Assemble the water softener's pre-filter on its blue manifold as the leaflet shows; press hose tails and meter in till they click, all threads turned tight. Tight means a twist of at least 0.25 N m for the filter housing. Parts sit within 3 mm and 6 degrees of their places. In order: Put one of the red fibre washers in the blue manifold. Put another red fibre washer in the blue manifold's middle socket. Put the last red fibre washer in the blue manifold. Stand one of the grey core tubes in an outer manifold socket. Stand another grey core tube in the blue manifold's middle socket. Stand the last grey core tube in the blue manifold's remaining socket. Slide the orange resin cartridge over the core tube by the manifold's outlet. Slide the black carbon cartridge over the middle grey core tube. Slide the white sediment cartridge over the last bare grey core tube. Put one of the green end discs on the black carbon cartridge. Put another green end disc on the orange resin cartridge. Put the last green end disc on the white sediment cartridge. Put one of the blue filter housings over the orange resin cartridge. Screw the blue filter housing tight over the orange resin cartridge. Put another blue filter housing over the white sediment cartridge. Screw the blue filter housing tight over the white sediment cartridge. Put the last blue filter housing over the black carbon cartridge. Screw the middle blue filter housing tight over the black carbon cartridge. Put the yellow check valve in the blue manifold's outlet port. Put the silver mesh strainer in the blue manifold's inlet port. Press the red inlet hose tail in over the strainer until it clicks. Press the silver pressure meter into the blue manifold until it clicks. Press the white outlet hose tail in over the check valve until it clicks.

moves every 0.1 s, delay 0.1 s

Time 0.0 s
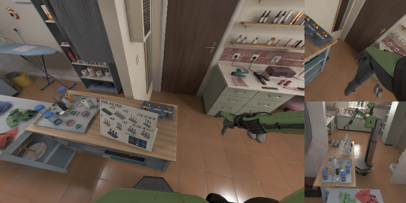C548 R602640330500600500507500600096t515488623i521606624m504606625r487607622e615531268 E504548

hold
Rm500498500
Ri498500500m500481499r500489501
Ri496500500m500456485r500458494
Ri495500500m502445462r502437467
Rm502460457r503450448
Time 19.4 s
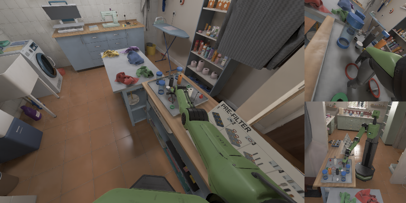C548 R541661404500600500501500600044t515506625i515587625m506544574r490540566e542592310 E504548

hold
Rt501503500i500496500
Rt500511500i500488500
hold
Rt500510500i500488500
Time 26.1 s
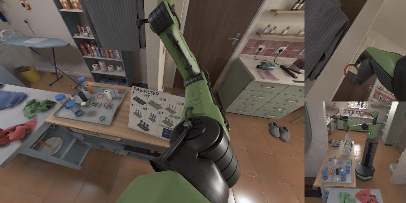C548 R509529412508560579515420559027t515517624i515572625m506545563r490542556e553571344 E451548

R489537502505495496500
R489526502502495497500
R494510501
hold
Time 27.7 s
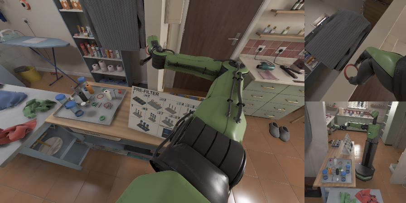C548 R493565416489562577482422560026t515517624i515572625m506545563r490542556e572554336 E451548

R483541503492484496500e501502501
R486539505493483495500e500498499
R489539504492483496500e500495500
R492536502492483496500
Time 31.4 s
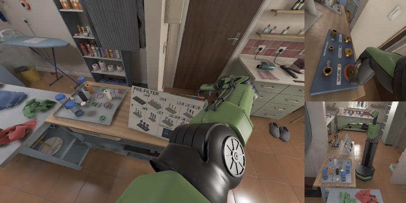C548 R596646395500600500428500570026t515517624i515572625m506545563r490542556e582566325 E451548

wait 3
R498500503500504501500
R497500505499507502500
R498500504499506501500
R499500502500503500500
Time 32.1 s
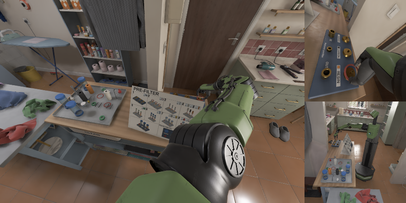C548 R596646396498600499433500574026t515517624i515572625m506545563r490542556e582566326 E451548

R500504500500504500500
R500509499500506500500
R500512500500507500500
R500511500501506500500
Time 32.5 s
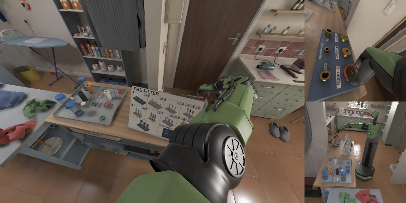C548 R596648396498600498438500578026t515517624i515572625m506545563r490542556e583567325 E451548

R500506500501504500500
R500502499
hold
hold
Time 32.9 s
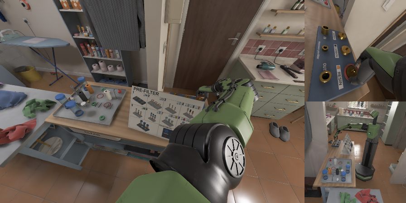C548 R596651396498600499442499581026t515517624i515572625m506545563r490542556e583568324 E451548

Rr500501500
Rt501505499i501495499m500500502r500500502
Rt500501500i500502500m500499507r500499505
Rt500497500i500507500m500499508r500499505
Ri500508500m500499508r500498507
Rm500500505r500499505
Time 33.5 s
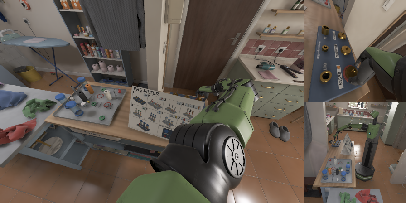C548 R596651396498600499442499581030t515515624i515578625m506543572r490541562e583568324 E451548

Ri500502500r500499504
hold
hold
hold
R499488501500494500500t500492500i500507500
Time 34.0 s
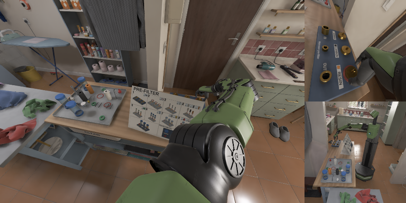C548 R596651396498600499442499581033t515514624i515580625m506544574r490540566e583568324 E451548

R497477502499489500500
R491475504499489501500
R483480506499492502500
R471483511499493504500
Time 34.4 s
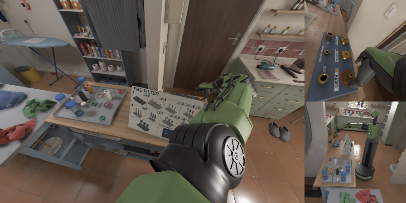C548 R593643398497600498432499573044t515507624i515587625m506544574r490540566e581565327 E451548

R461483515499493505500
R455484516500493505500
R454485515501492505500
R453485513501493505500
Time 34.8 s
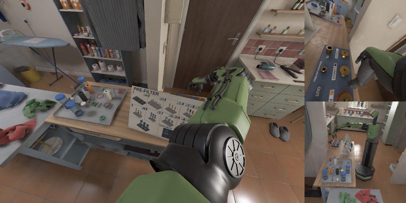C548 R577636404491600496424495565044t515506624i515587625m506544574r490540566e577561331 E451548

R453484511501493505500
R453483509501493506500
R453482508501493506500
R453481507501494505500
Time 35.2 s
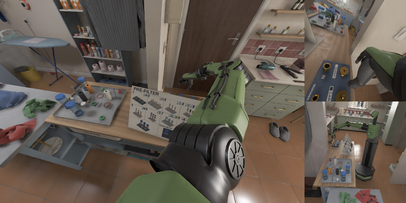C548 R554628409482598496418488556044t515506624i515587625m506544574r490540566e572555336 E451548

R453480505501494505500
R454479503502494506500
R454478502502494506500
R455478500502494506500
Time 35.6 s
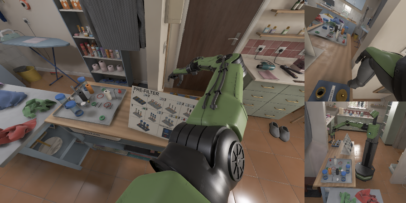C548 R534620411475597496414480548044t515506624i515587625m506544574r490540566e568549339 E451548

R457477498502494506500
R465480497501496505500
R474484497501497504500
R486492497
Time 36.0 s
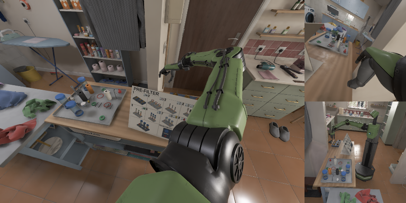C548 R520612410470595496413474542044t515506624i515587625m506544574r490540566e567546340 E451548

hold
R500500499
hold
B500500501
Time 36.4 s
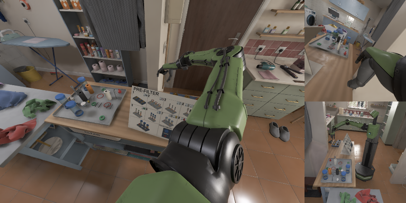C548 R517611410468595496413473541044t515506624i515587625m506544574r490540566e566545340 E451548

B500500509
B500500525
R498499500 B500500544
R496500500 B500500557
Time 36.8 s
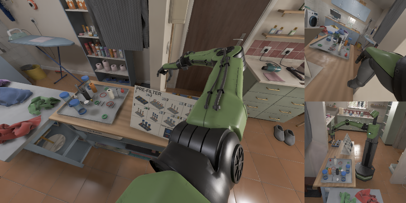C548 R517611410468595496413472541044t515506624i515587625m506544574r490540566e566545340 E451548

R496500499 B500500565
B500500566
R500499499 B500500563
B500500553
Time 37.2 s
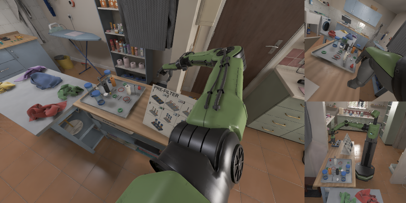C548 R517612410469595496413473541044t515506624i515587625m506544574r490540566e569545338 E451548

B500500538
R501500500 B500500520
B504500511
R503500500 B514500518
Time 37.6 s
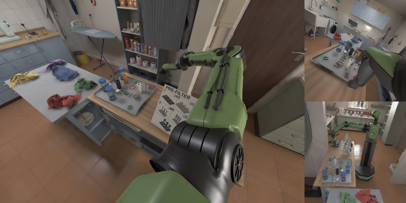C548 R517611410469595496413473541044t515506624i515587625m506544574r490540566e567545339 E451548

R500500501 B527501535
B538502552
R492502503 B546503562
B549503565
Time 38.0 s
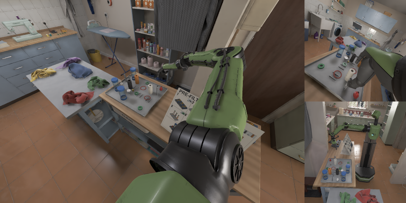C548 R517611410468595496413472541044t515506624i515587625m506544574r490540566e570545336 E451548

R498499498 B548503563
B543502556
R501499499 B533501544
B521501528
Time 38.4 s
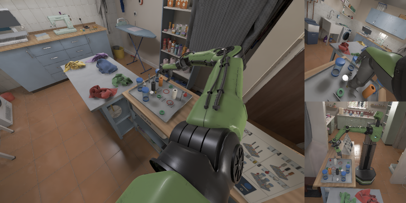C548 R517612409469595496413473541044t515506624i515587625m506544574r490540566e570545337 E451548

R504498498
R506498497
hold
hold
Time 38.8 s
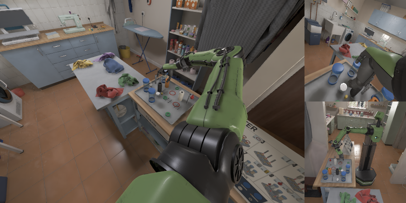C548 R517611410469595496413473541044t515506624i515587625m506544574r490540566e566545340 E451548

hold
hold
hold
hold
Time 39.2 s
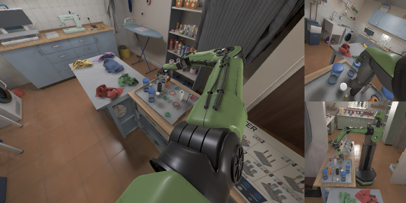C548 R517612410469595496413473541044t515506624i515587625m506544574r490540566e567545339 E451548

R500501499
R499506500e500506500
R499513500e500513500
R500520500e500520500
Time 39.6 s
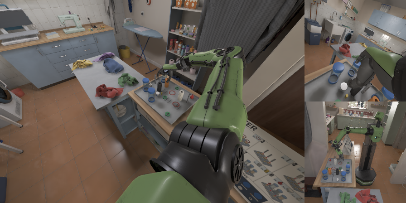C548 R517612410469595496413473541044t515506624i515587625m506544574r490540566e567545339 E451548

R501526501e501523500
R500529501e501525499
R499526501e501524500
R499522501e500522500
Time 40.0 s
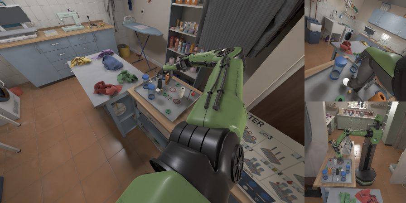C548 R517613410469595497413473541044t515506624i515587625m506544574r490540566e567544339 E451548

R500523501e500523500
R500523500e500523500
R500520500e500522500
R499514501e499517501
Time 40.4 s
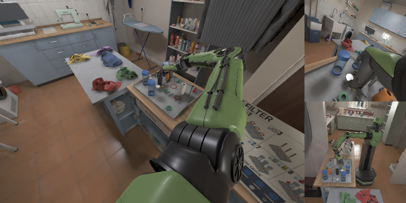C548 R517613409469595496413473541044t515506624i515587625m506544574r490540566e567544339 E451548

hold
hold
hold
hold
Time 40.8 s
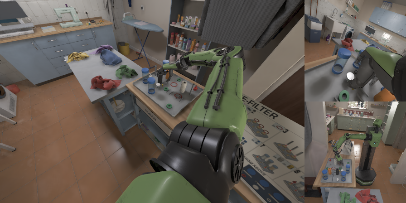C548 R517611410469595496413473541044t515506624i515587625m506544574r490540566e566545340 E451548

hold
R510506505499504497500
R521512510499508494500
R530515514499511492500
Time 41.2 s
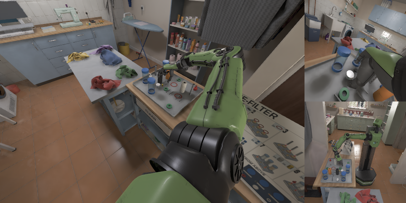C548 R520613411471596496414476544044t515506624i515587625m506544574r490540566e566545340 E451548

R533516515498512491500
R531515515498513490500
R527514515499514490500
R523512516500514490500
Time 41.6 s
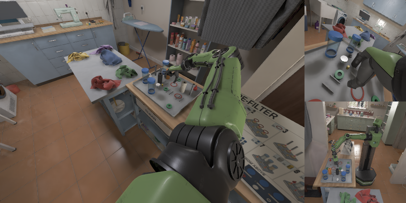C548 R535620418485599498422489562044t515506624i515587625m506544574r490540566e564546341 E451548

R520511515500514491500
R517511514500514492500
R515512512500513492500
R510514508500512494500
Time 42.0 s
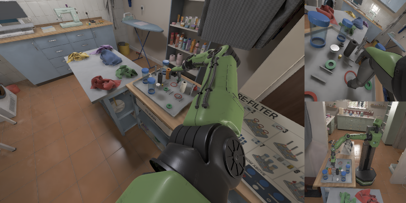C548 R543625424497600500435498576044t515506624i515587625m506544574r490540566e561546343 E451548

R505514505500511496500
R502510502500507498500
R501504500500503499500
R500501500
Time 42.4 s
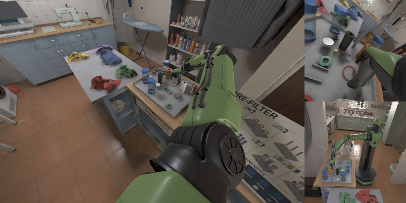C548 R545630425500600500444500583044t515506624i515587625m506544574r490540566e559546344 E451548

hold
hold
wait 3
R499507500500506500500
R498514500500511500500
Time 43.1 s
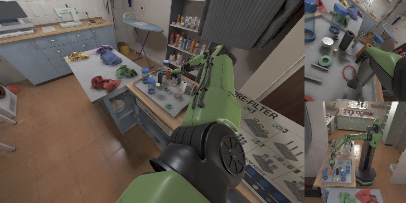C548 R545630425500600500444500583044t515506624i515587625m506544574r490540566e559546344 E451548

R498517500500513500500
R499514500500512500500
R500508500500507500500
hold
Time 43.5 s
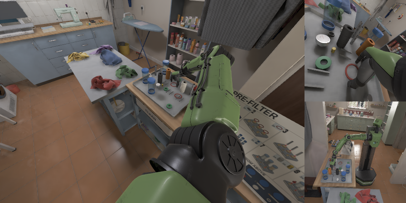C548 R544636425500600500459500591044t515506624i515587625m506544574r490540566e558546344 E451548

hold
R500501500500500500500
Rt500506500i499494500
Rt500514500i499486500
hold
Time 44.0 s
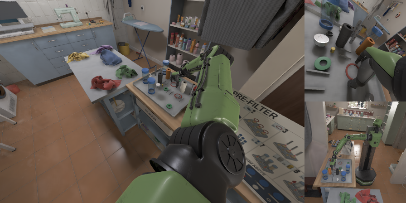C548 R544636426500600500461500592037t515512624i514584625m506544574r490540566e558546345 E451548

Rt500511500i500487500
Rt501500500i501498500
Rt501505499i502494499m500500498r500500498
R500503499t501508499i502490499m500500497r500500497
Rm500500497r500500497
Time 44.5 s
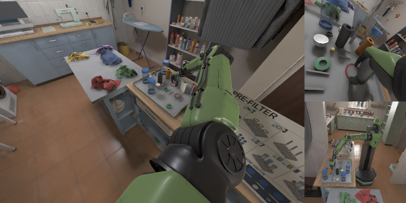C548 R544636426500600500461500592026t515518624i515576625m506543574r490540566e557546345 E451548

Ri501490499m500500497r500500497
Rm500500497r500500497
Rm500500497r500500497
R500502498499499500500m500500497r500501497
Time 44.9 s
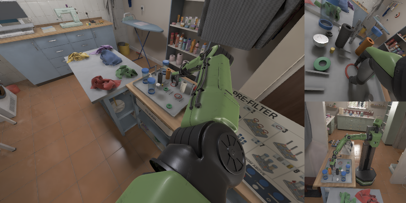C548 R544636426500600501461500592025t515519624i515575625m506544570r490540561e557546345 E451548

R500495498499493500500
R499486499500487500500m500500497r500501497
R496477501501485501500
R492473501500485502500m500500497r500501498
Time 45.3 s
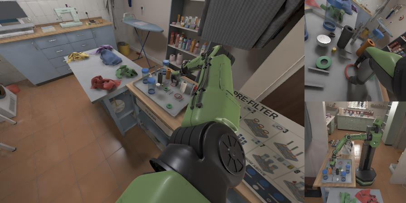C548 R544633425500600500453500588025t515519624i515574625m506544566r490541558e558546344 E451548

R484468502501485503500
R476463503501484504500
R471461502502484504500m500501499r500501499
R469462500502484503500
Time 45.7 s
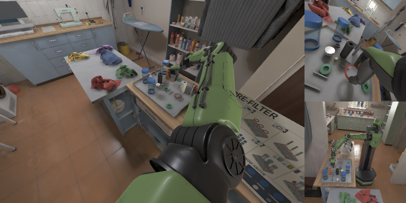C548 R538620426496600501434497575025t515519624i515574625m506544564r490542556e558543344 E451548

R465468495501485503500
R462474491501485502500
R459479487500485501500
R457482484500484501500
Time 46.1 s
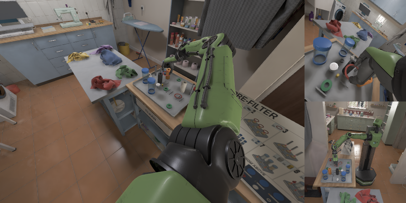C548 R523607425492600502419492558026t515519624i515574625m506545563r490543555e554537345 E451548

R456484480500484501500
R456486478501484501500
R458489475500485500500
R461492473500485500500
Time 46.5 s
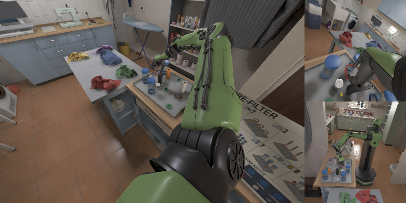C548 R502599416491600501407492535026t515519624i515574625m506545563r490543555e547528345 E451548

R468495475500487500500
R477497480500491500500
R488499488500495500500
hold
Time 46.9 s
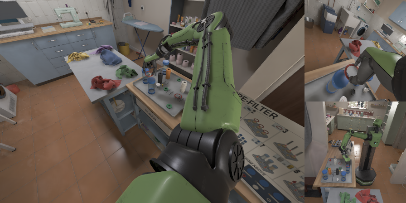C548 R491597408492600500402492521026t515519624i515574625m506545563r490543555e545524345 E451548

hold
hold
hold
hold
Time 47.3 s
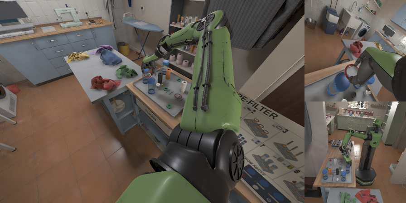C548 R490597406492600499402492519026t515519624i515574625m506545563r490543555e545524344 E451548

B500500496
B500500488
B500500478
B500500469
R501499500 B500500462
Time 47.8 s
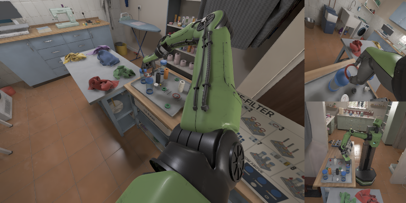C548 R490597406492600499402492519026t515519624i515574625m506545563r490543555e547524344 E451548

R501500500 B500500454
R501500500 B500500447
B501500440
B501500434
